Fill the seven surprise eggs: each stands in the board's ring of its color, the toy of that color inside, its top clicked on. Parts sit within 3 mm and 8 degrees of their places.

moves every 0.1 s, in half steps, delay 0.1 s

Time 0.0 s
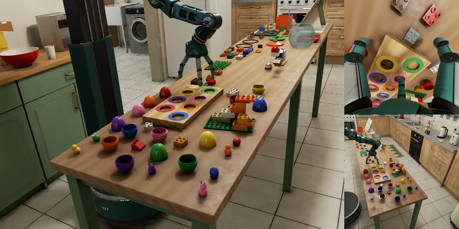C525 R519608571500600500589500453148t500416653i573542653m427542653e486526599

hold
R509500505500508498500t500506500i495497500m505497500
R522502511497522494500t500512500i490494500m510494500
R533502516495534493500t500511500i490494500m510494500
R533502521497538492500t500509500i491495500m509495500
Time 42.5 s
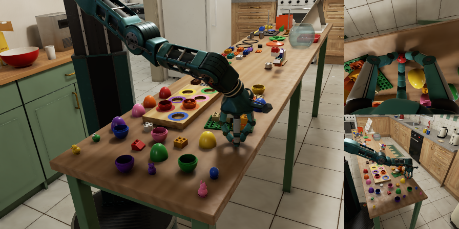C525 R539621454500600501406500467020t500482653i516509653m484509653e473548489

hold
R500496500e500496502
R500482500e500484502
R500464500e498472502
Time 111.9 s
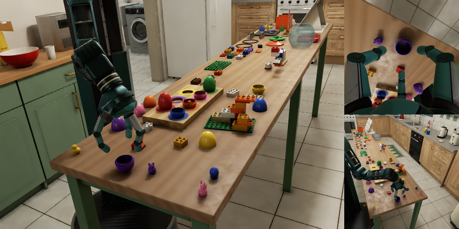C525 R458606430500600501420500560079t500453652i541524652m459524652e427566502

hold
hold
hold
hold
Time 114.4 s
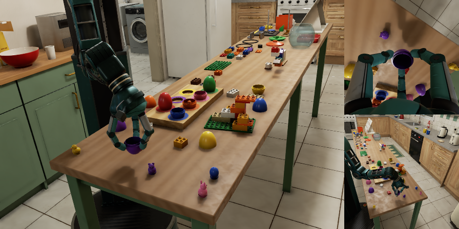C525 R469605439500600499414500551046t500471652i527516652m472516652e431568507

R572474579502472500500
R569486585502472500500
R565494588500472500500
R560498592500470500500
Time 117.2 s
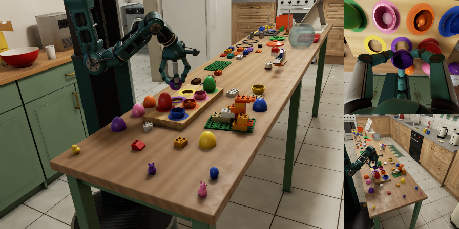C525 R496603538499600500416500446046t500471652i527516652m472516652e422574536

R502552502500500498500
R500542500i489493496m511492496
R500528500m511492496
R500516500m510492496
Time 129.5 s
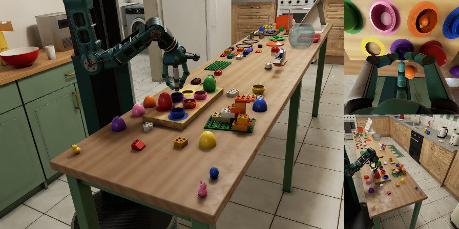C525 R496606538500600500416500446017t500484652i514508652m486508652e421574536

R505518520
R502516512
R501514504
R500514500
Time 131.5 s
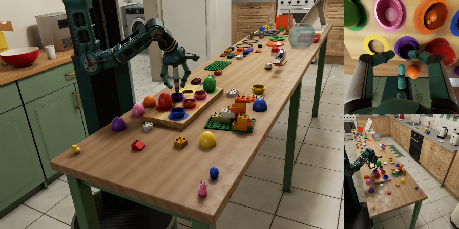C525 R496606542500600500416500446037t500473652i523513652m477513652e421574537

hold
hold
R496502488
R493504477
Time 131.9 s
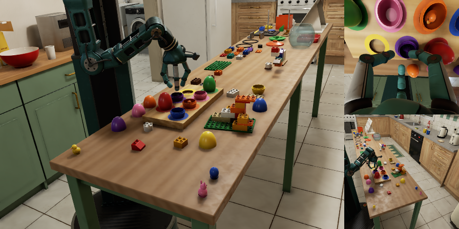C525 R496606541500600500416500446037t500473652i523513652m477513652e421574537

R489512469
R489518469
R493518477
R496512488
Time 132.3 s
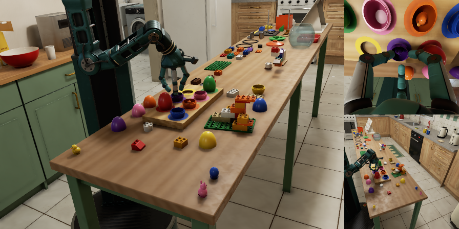C525 R494609535500600500416500446037t500473652i523513652m477513652e419574537

R499510496
R500510498
R500508500
R500504500
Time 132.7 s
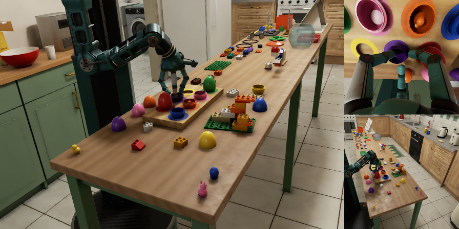C525 R494611535500600500416500446037t500473652i523513652m477513652e418574537

R498502500
R496500499
R496500499
R496500499
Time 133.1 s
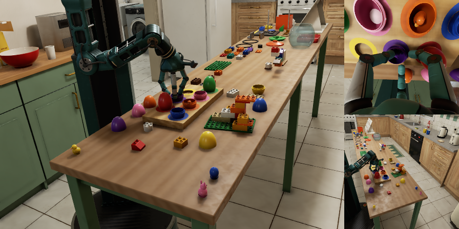C525 R493611535500600500416500446037t500473652i523513652m477513652e417574537

hold
hold
R500494500
R500488500
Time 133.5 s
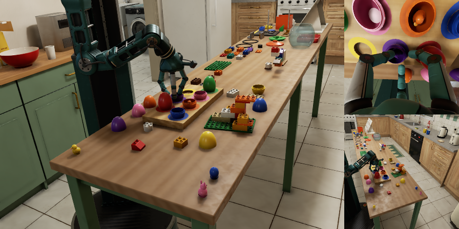C525 R493611534500600500416500446037t500473652i523513652m477513652e417574537

R500486500
R502486500
R505482503
R505480507
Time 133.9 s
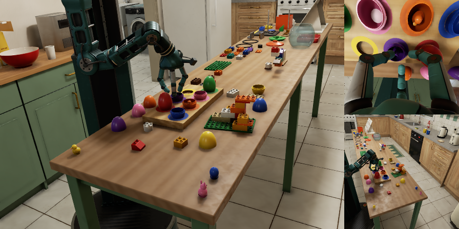C525 R493607535500600500416500446037t500473652i523513652m477513652e418574537

R503488506
hold
R500498500
hold
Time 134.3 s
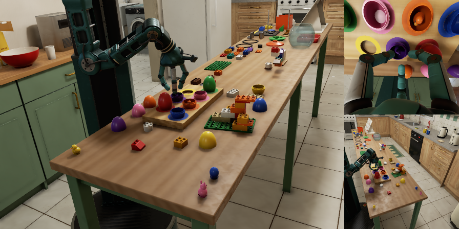C525 R494606535500600500416500446037t500473652i523513652m477513652e419574537

R500496498t500497500i503502500m497502500
R499484490500504500500t500496500
R497464480500508500500i503502500
R493446463500514500500
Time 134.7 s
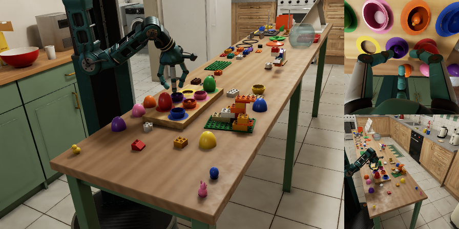C525 R494602533500600500414500449044t500470652i526515652m474515652e421574536

R488436443500522500500
R481442424500530502500
R477456410500536502500
R472476405500538502500
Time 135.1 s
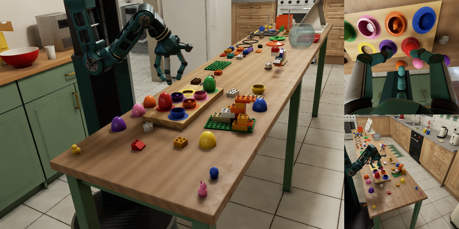C525 R490590519500600501406500466045t500469652i527515652m474515653e426574533

R470490405498540500500
R468496406498540500500
R468498404498538500500
R465500400498538502500
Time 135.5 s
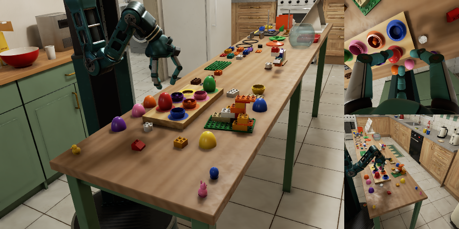C525 R484589499500600501400500494045t500469652i527515652m474515653e427574530

R463502400498540502500
R459502397498540500500
R455500395498538500500
R451500396498536500500
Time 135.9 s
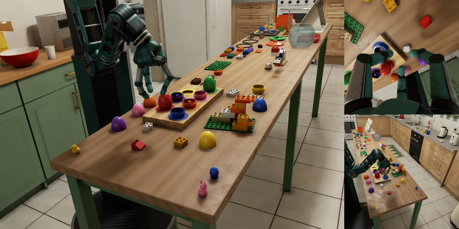C525 R477589480500600501402500519045t500469652i527515652m474515653e428573525

R449500398498536500500
R447500399498536500500
R445500401498532502500
R443500401498530502500
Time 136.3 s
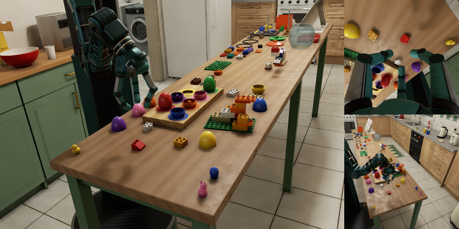C525 R464589456500600500411500546045t500469652i527515652m474515653e428570513

R442500403498530500500
R438498404498528500500
R434498406500526500500
R432500407498526500500
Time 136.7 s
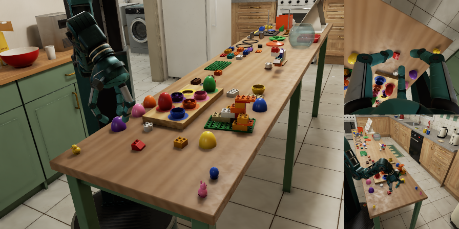C525 R451589436500600501422500563045t500469652i527515652m474515653e426566501

R430502409498524500500
R429504411498524502500
R427506414498522500500
R425514416498520500500
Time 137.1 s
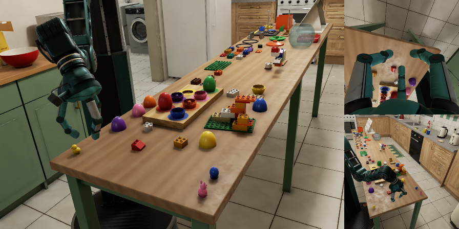C525 R437590418500600501434500576045t500469652i527515652m474515653e421560490

R424520420498520500500
R431524431498518500500
R441524444498514500500
R456520458498510502500
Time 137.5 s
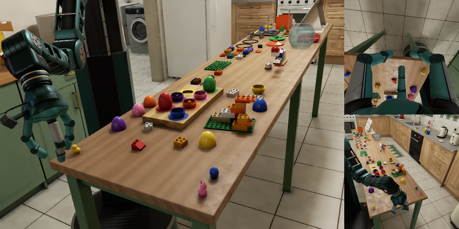C525 R422595403500600501445500583045t500469652i527515652m474515653e415554481

R467514470498506502500
R484508484498504500500
hold
hold
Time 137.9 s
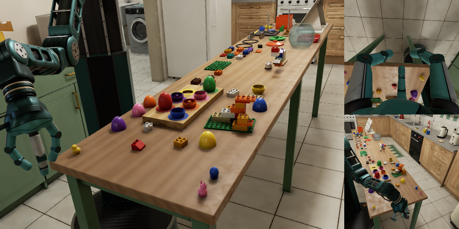C525 R418597398500600500448500585045t500469652i527515652m474515653e413551478

hold
hold
B500500501
B501500507
B503500518
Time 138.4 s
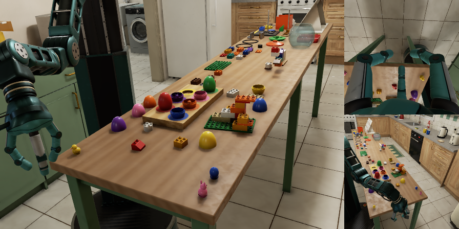C525 R418597399500600500447500585045t500469652i527515652m474515653e414551478

B506500532
R504500497 B508500545
B510501557
R504500499 B512501566
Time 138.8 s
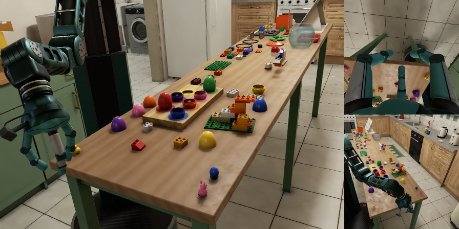C525 R434596397500600500439500579045t500469652i527515652m474515653e424551475

R504500501 B513501572
B514501576
B514501579
R500500500500498500500 B514501579
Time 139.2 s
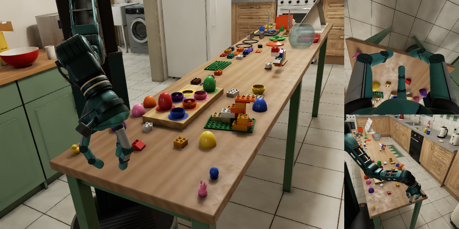C525 R469596399500600500424500565045t500469652i527515652m474515653e442551473

B514501576
B513501571
B511501563
B509501554
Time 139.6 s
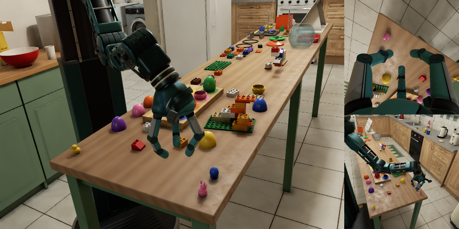C525 R502597408500600500411500546045t500469652i527515652m474515653e460551475

R496498501 B508501542
R496498501500502500500 B506500530
B503500515
R498500498
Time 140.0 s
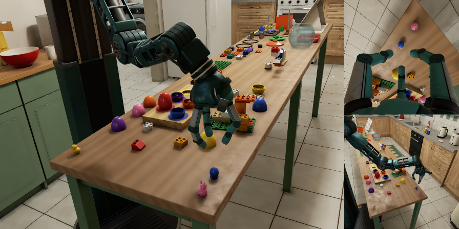C525 R519596415500600500407500536045t500469652i527515652m474515653e468551477

hold
hold
hold
hold
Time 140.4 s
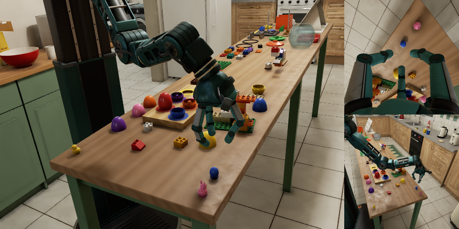C525 R519596415500600500407500536045t500469652i527515652m474515653e467551477

hold
R498516498
R496532499
R494546499
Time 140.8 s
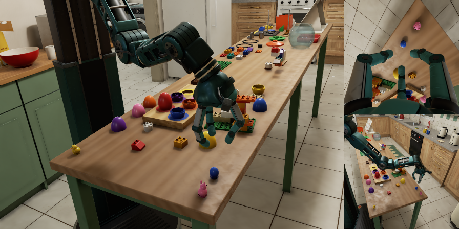C525 R519597415500600500407500536045t500469652i527515652m474515653e467551477

R495550497
R497548496500502500500
R497536496
R498518498
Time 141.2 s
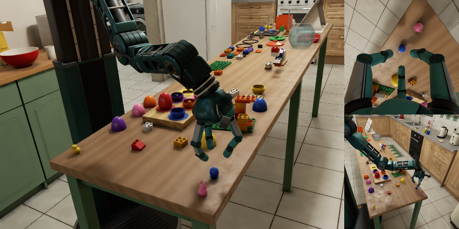C525 R518608415500600500407500537045t500469652i527515652m474515653e466552477

hold
R500500500
hold
hold
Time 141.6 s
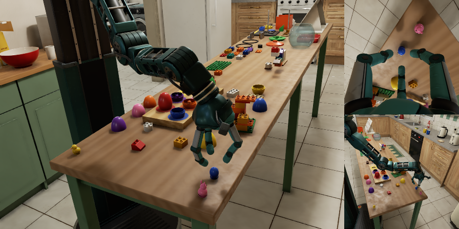C525 R517610414500600500407500537045t500469652i527515652m474515653e466552477

R500516502t500502500i498499500m503499500
R499532504t500504500i496498500m504497500
R499540506
R500534502t500504500i496498500m504497500
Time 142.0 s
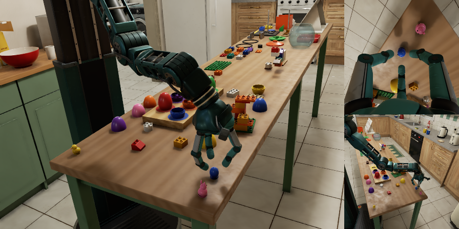C525 R517615415500600500407500537038t500472652i524514652m477513653e466552477

R500526502t500504500i496498500m504497500
R500516500t500504500i496498500m504497500
R500510500t500504500i496497500m505497500
Rt500504500i496497500m505497500
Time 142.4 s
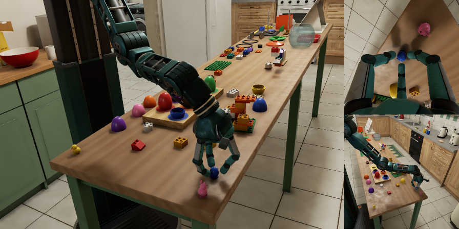C525 R517619415500600500407500537028t500477652i520511653m482511653e466552477

Rt500504500i496497500m505497500
Rt500504500i496497500m505497500
Rt500504501i495497500m505497500
Rt500504501i495497500m505497500
